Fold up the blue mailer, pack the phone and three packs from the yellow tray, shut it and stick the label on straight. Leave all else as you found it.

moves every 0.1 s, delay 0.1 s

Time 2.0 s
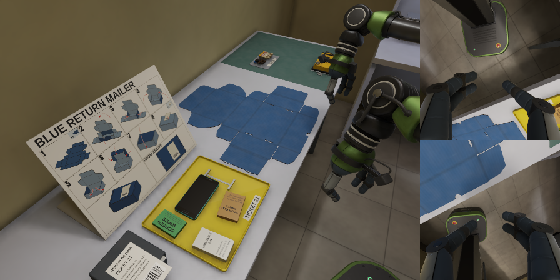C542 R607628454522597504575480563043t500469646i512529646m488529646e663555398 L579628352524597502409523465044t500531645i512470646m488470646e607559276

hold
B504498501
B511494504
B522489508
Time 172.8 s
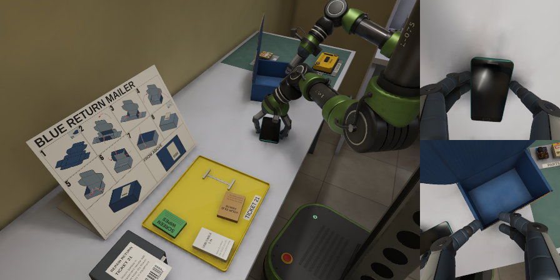C542 R578628502470591529560494580030t500476646i512523647m488523646e663585436 L554663444501600501402501520067t500543645i512459646m488459646e582586358

L495504458499473500500
L496505458499473500500
L497505458499473499500
L498505458499472499500
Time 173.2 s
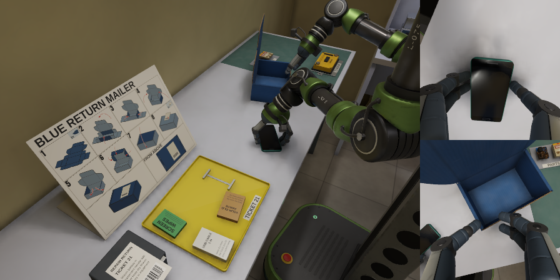C542 R578628502470591529560494580030t500476646i512523647m488523646e663585436 L552663433501600501400501491067t500543645i512459646m488459646e584585351

L500505459499472499500
L502505460499472499500
L503505462499473499500
L505505463499474499500
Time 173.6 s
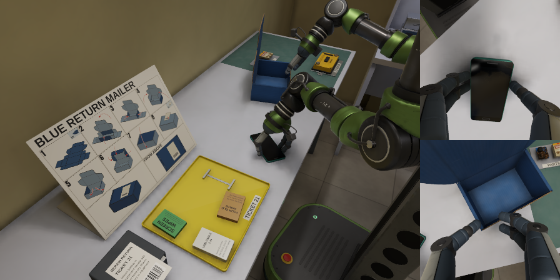C542 R578628502470591529560494580030t500476646i512523647m488523646e663585436 L552663421500600502407501463067t500542645i512459646m488459646e585584346

L507505465499475499500
L509505467499477499500
L511505469499479499500
L514505470499482499500
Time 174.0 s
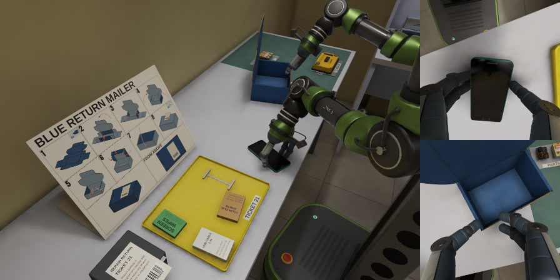C542 R578628502470591529560494580030t500476646i512523647m488523646e663585436 L553663412500600502420501439067t500542645i512459646m488459646e587583341

L516505471500484499500
L517505473500486499500
L516505477500488499500
L512505483
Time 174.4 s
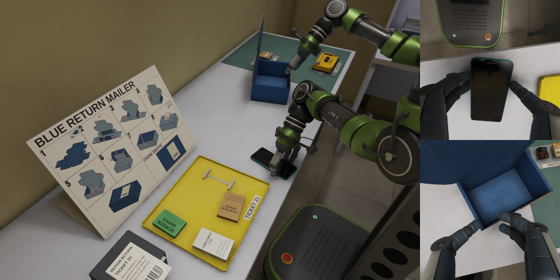C542 R578628502470591530560494580030t500476646i512523647m488523646e663585436 L557663404500600502433501426066t500542645i512459646m488459646e588582336

hold
hold
hold
hold
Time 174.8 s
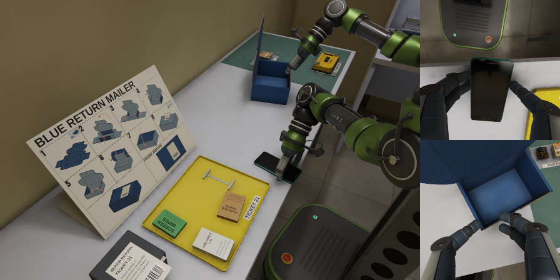C542 R578628502470591530560494580030t500476646i512523647m488523646e663585436 L560663401500600502438501422066t500542645i512459646m488459646e588581333

L506504494
L510504491
L514504487
L517503485
